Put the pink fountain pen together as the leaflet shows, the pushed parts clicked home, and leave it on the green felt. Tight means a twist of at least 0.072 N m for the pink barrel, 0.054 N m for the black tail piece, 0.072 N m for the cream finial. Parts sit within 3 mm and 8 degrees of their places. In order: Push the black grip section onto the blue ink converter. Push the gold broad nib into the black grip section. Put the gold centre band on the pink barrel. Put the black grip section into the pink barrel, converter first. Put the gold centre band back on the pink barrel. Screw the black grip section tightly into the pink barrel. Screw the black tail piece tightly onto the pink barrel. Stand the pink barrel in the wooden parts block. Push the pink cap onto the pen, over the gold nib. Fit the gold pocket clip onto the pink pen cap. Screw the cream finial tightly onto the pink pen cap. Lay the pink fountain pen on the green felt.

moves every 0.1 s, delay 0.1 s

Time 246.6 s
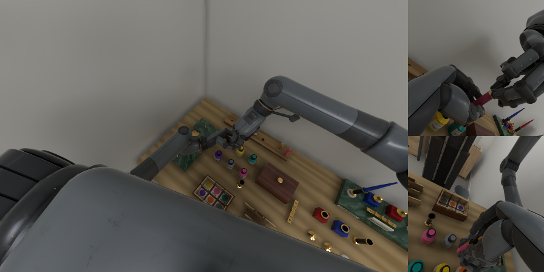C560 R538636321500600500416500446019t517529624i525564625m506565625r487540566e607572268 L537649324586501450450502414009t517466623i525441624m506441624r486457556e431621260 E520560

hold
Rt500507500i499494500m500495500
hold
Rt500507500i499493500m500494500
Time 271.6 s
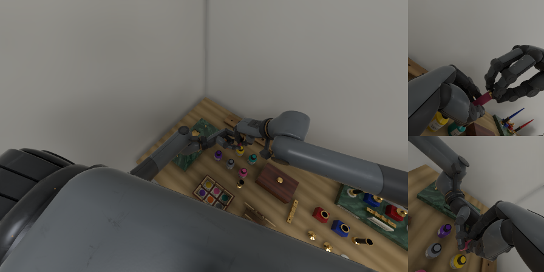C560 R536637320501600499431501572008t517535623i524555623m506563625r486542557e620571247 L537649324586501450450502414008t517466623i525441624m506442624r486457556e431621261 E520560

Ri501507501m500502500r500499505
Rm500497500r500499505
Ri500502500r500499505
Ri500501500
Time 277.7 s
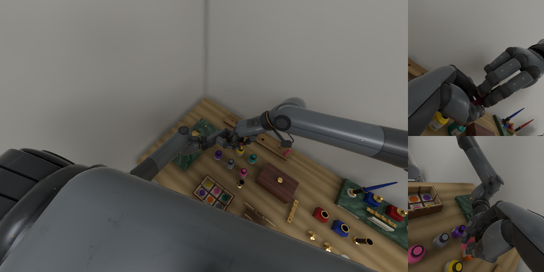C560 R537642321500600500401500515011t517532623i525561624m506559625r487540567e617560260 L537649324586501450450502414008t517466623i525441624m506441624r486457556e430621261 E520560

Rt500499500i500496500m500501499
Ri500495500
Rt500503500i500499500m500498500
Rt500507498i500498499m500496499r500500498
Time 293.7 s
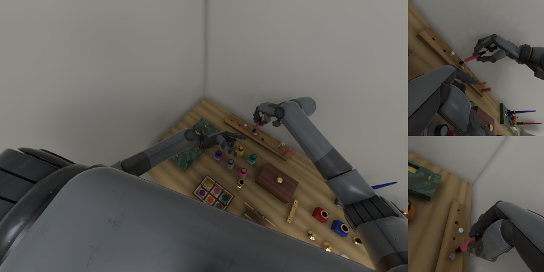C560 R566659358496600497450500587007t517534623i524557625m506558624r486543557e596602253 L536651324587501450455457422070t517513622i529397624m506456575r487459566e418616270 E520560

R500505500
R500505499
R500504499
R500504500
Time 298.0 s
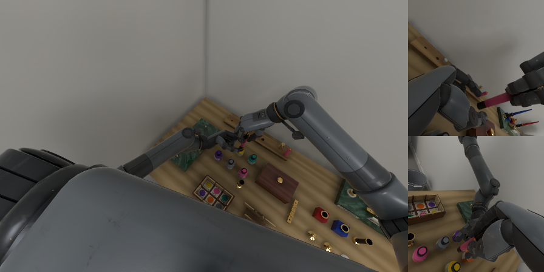C560 R539632320500600496400500509006t517535623i524557624m506558624r486543557e607594247 L537651324587501450452473417015t517476623i525433624m506456574r487459566e422618266 E520560

L500500499t500502501i500496501m500500501r500500502
hold
R500500500
Lt500501500
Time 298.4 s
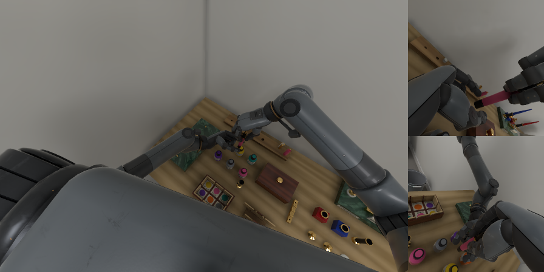C560 R537632321500600496400500509007t517535623i524557624m506558624r486543557e606594249 L536651324587501450452473416017t517477624i526430625m506456575r487459567e422618267 E520560

hold
Lt500496500i500503500
R501500499501500500500 Lt500494500i500505500
R502500498502500500500 Li500505500
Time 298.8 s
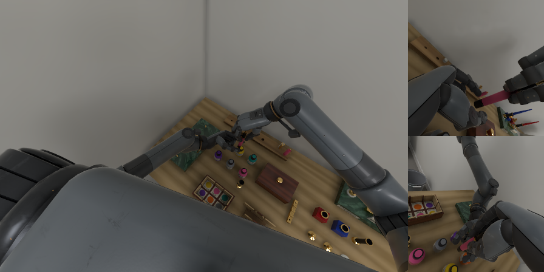C560 R537632321500600496400500509007t517535623i524557624m506558624r486543557e606594249 L537651324587501450452473417016t517476624i526431625m506456575r487459567e422618266 E520560

Lt500495500i500505500
Lt500496500i500505500
Lt500496500i500506500
Lt500496500i500506500
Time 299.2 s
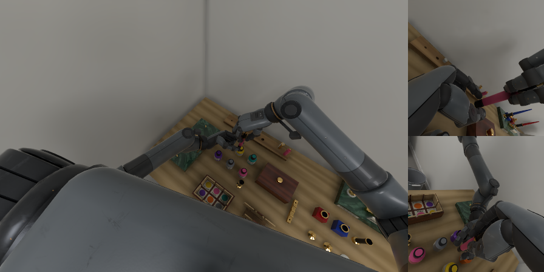C560 R538632321500600498400500509007t517535623i524557624m506558624r486543557e606595248 L536651324587501450452473416006t517470624i525437625m506456575r487459567e422618266 E520560

Lt500496500i500506500
Lt500495500i500506500
Lt500497499i500504499
Lt501492497i499508496m500500498r500500498
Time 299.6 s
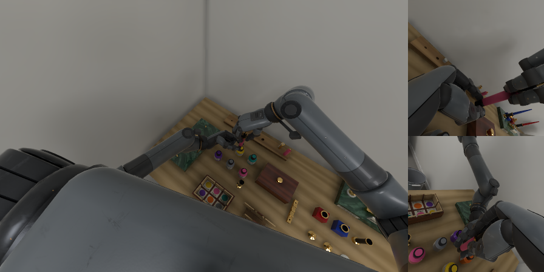C560 R538632321500600498400500509007t517535623i524557624m506558624r486543557e606595248 L537651324587501450452473416002t517467624i524442626m506456575r487459567e422618266 E520560

R500500500500505500500 Lt502487495i499512494m500500497r500500497
R500500500500511500500 Li499512495
R500500499500519500500 Lt502487496i499513495m500500497r500500497
R500500499501528500500 Lm500500497r500500497
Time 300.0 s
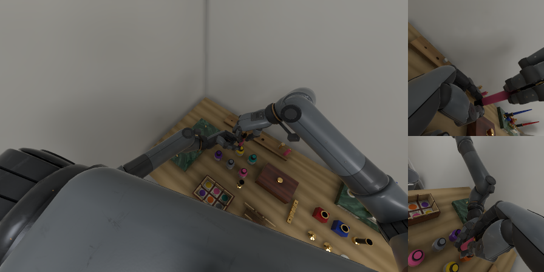C560 R538632321500600497402500521007t517534623i524557624m506558624r486543557e607595246 L537651324587501450452473417000t516465623i524442625m506456572r487459564e422618266 E520560

R499500499501539500500 Lt502489497m500500497
R499500499500548500500t501509497i500497499m500493497e488522470 Lm500500497r500500497
R498500499500552500500t501511497i500496499
R498500500501553500500t501512496m500492497 Lm500500497r500500497
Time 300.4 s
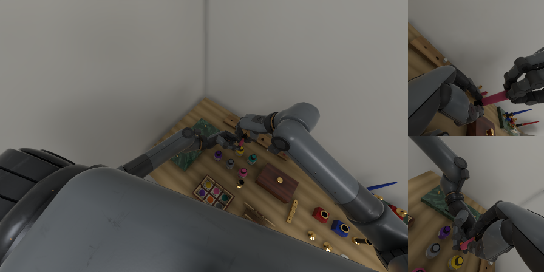C560 R537632321499600498433501574007t517535623i524557624m506558624r486543557e605601235 L536651324587501450452473417000t516466623i524442625m506456568r487459561e422618267 E520560

R498501501501553500500m500492496
R498501501500554500500 Lt503488496m500500497r500499497
R498501501500554499500
R498500501500552499500
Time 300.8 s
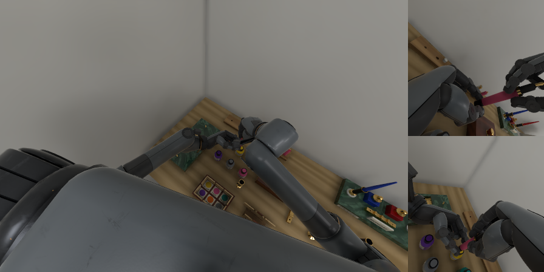C560 R537632321497600500508500600006t517535623i524557624m506558624r486543557e590614229 L536651324587501450452473417000t516466623i524442625m506456565r487459558e422618267 E520560

R499500500500543499500 Lm500499498r500499499
R499500500500533499500
R499500500500518499500
Rt501509497i500497499m500493497
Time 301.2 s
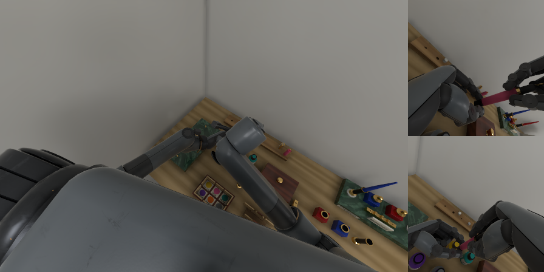C560 R537632321498600502561499579006t517535623i524557624m506558624r486543557e571620234 L537651324587501450452473417000t516466623i524442625m506455563r486458556e422618266 E520560

Rt501507498m500494497
hold
Ri500498499 Lt502491498i499510497
R500500500 Lt501497499i500503499
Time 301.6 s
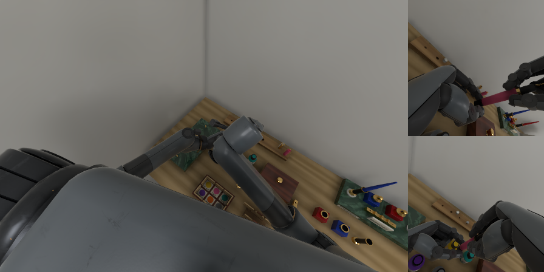C560 R537632322499600502563499578006t517534623i524557624m506558624r486543557e569621235 L536651324587501450452473417000t516466623i524442625m506455563r486458556e422618266 E520560

Lt500501500i500499500
R500500500500499500500 Lt500501500
R500500499500497500500 Lt500502500i500498500
R500500499499490500500 Lt500502500i500498500
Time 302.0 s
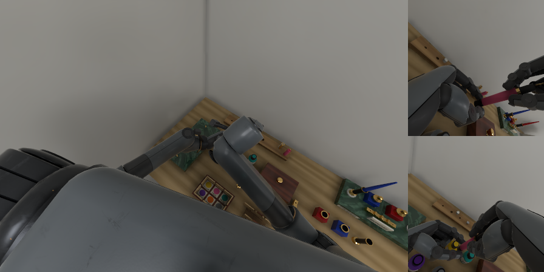C560 R537632322499600502562499579007t518534623i524557624m506558624r486543557e570621234 L537651324587501450452473417003t516467623i525440625m506455563r486458556e422618266 E520560

R501500500499480500500 Lt501506500i501494500m500500502r500501502
R502500500500466500500 Lt501506500i501494500m500500506r500501505
R502500499500454501500t500509497i500497499e546485485 Lm500502507r500500506
R502500498500448501500t500510497i500496499m500493497 Lm500501508r500501506
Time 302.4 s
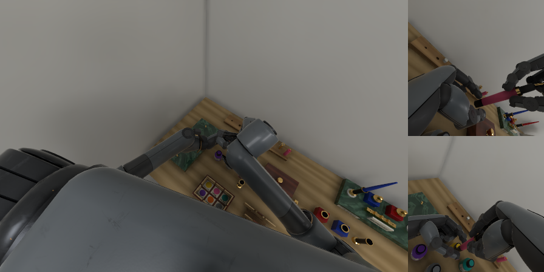C560 R537632321499600501527500596007t518534623i524557624m506558624r486543557e578619231 L537651324587501450452473417011t517473623i525435625m506456567r487459559e422618266 E520560

R502499499500447501500t500511496 Lm500500506r500501505
R501499500500447501500t500512496i500495499 Lr500501504
R501499501500447501500 Lm500500503
R501499501499447501500m500492496
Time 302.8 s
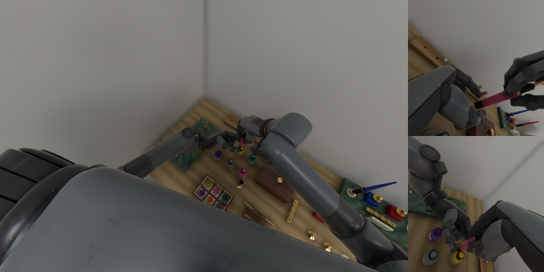C560 R537632321498600499449500586006t517535623i524557625m506558624r486543557e598608230 L536651324587501450452473416013t517474623i525434625m506456574r487460566e422618266 E520560

R501499501499446501500e520471533 Lm500500501r500500501
R501498502500447501500
R500498501500447501500
R500499501499446500500
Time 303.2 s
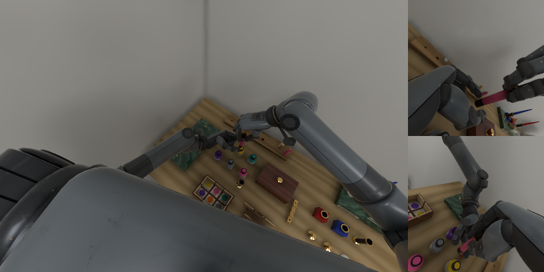C560 R538632321500600498403500524006t517535623i524557625m506558624r486543557e607596243 L536651324587501450452473416013t517474623i525434625m506456575r487460567e422618266 E520560

R500499501499447500500
R499499501499456501500
R499499501499467500500
R500499499499482500500
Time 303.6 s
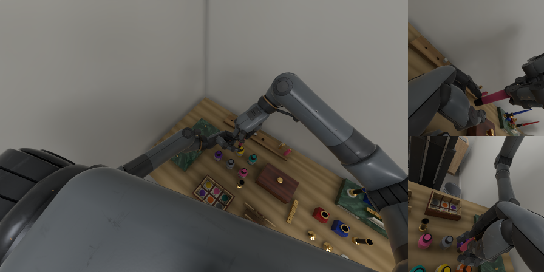C560 R538632321501600497411499454006t517535623i524557625m506558624r486543557e603589261 L537651324587501450452473416013t517474623i525434625m506456575r487460567e422618266 E520560

R500499499
Rt500509497i500497498
R500500500500500499500t500507498i500498499m500494497
hold
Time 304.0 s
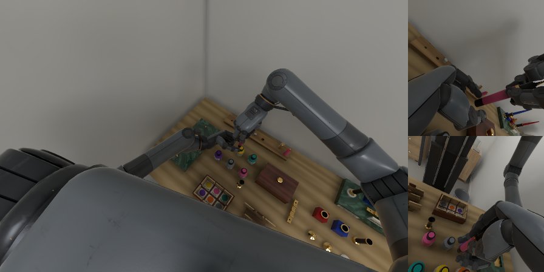C560 R538632322501600497416499446006t517535623i524557624m506558624r486543557e600587265 L536651324587501450452473416013t517474623i525434625m506456575r487460567e422618267 E520560

hold
R501500499500500501500i500497499 Lt500496501i499506500
R501500498501500502500
R501500499 Lt500496500i499506499
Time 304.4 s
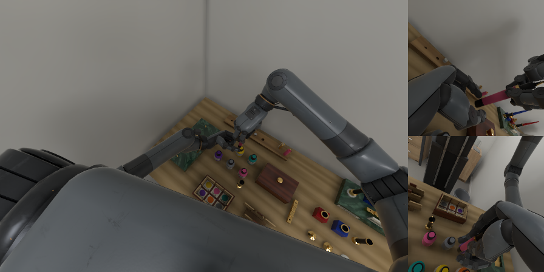C560 R538632321501600497416499445006t517535623i524557624m506558624r486543557e601587265 L537651324587501450452473417010t517473624i525436625m506456575r487460567e422618266 E520560

Lt500494500i499506500
Lt500494500i499505500
Li499505500
Lt501498499
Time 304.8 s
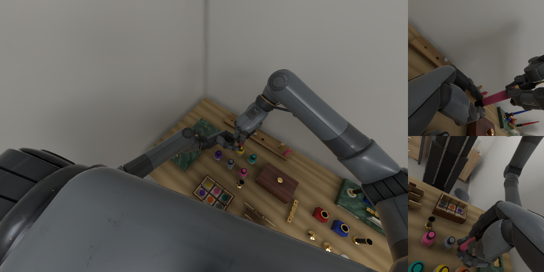C560 R538632321500600497416498445006t517535623i524557624m506558624r486543557e601588264 L537651324587501450452473416002t517468624i525441626m506456575r487460567e422618266 E520560

R500500499500501500500 Lt501493497i499508496m500500498r500500498
R500500499500505500500 Lt501488496i499512495m500500497r500500497
R500500500500510500500 Lt501486495i499513494
R500500500500519500500 Lt502487496m500500497r500500497
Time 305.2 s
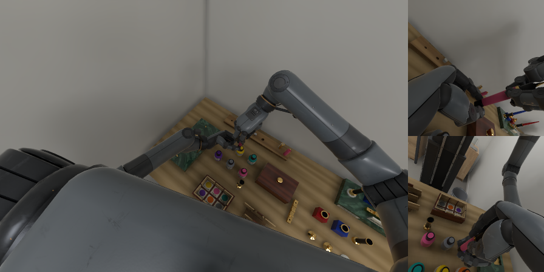C560 R538632321500600497413498450007t517534623i524557624m506558624r486543557e601588263 L537651324587501450452473417000t516467623i524443625m506456573r487459565e422618266 E520560

R500499499500528500500 Lm500500497r500500497
R501500499500538500500 Lm500500497
R501500499501546500500 Lm500500497r500500497
R500500499501549501500t500510497i500497499m500493497e509515456
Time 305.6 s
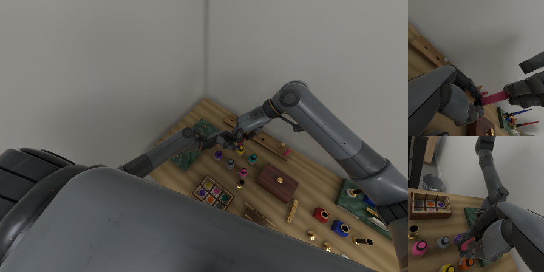C560 R538632321499600497400499496007t517534623i524557624m506558624r486543557e606591253 L537651324587501450452473417000t516466623i524443625m506456569r487459561e422618266 E520560

R499500499501550501500t500511497i500496499m500492497 Lm500500497r500500497
R498500499501550500500t501512496e495521463
R498501499501551500500m500492496 Lm500500497r500499498
R498501500501551500500
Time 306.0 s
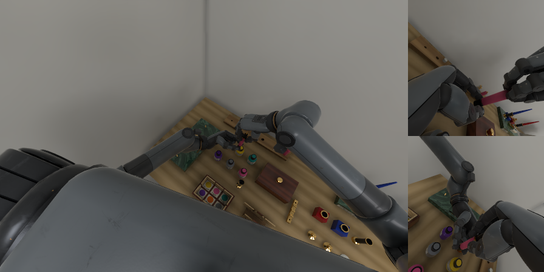C560 R538632321498600499425499566006t517535623i524557624m506558624r486543557e607598236 L536651324587501450452473417000t516466623i524443625m506456566r487459558e422618267 E520560

R498500501500550500500e464533482
R498501501500550500500 Li499513495m500499498r500499499
R498501501500551499500
R498501501500551499500
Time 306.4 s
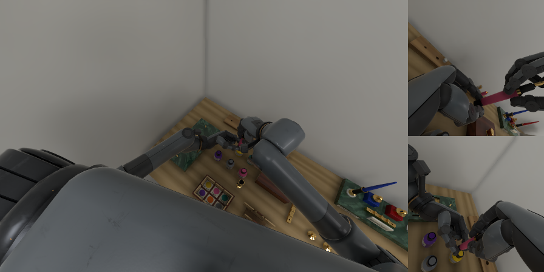C560 R537632321497600501491498600006t517535623i524557624m506558624r486543557e594612228 L536651324587501450452473417000t516466623i524443625m506456564r487458557e422618267 E520560

R498500501500549499500
R499500500500542499500
R499501500500532498500e469507515
R499501500500518498500
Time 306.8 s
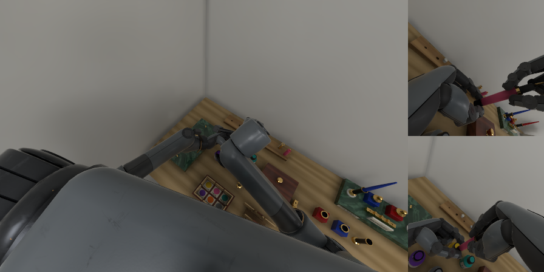C560 R537632322499600503555498584006t517535623i524557624m506558624r486543557e574620232 L537651324587501450452473417000t516466623i524443625m506455563r486458557e422618266 E520560

R500500500
Rt500509497i500497499m500493497
Rt500507498i500498499m500494497
Lt503492498i499510496
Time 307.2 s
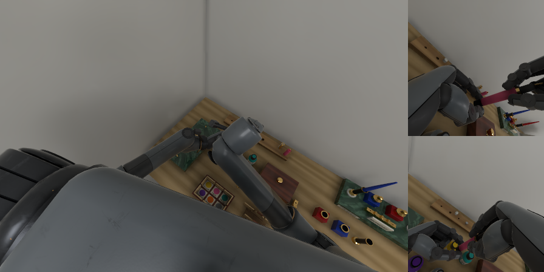C560 R537632322500600503563497577006t517535623i524557624m506558624r486543557e569621234 L536651324587501450452473417000t516466623i524443625m506455563r486458557e422618266 E520560

Lt501497499i500503499
Lt500501500i500499500
R500500500500499500500 Lt500501500i500499500
R500500500500497500500 Lt500502500i500499500
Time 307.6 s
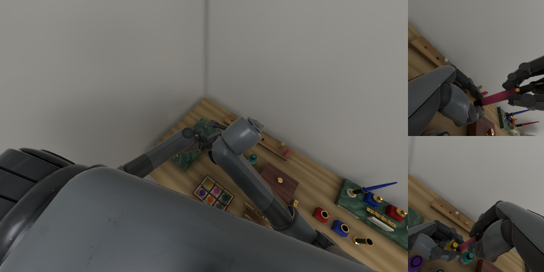C560 R537632322501600503563497578006t517534623i524557624m506558624r486543557e570621234 L537651324587501450452473417002t516467623i525441625m506455563r486458557e422618266 E520560

R500500499500490500500 Lt500502500i500498500
R501500499500480500500 Lt500506500i500493500m500500502r500501501
R501500499499466500500 Lt501506500i501493499m500501506r500501505
R501500499499454500500t501509497e547484486 Li501495500m500502507r500502506
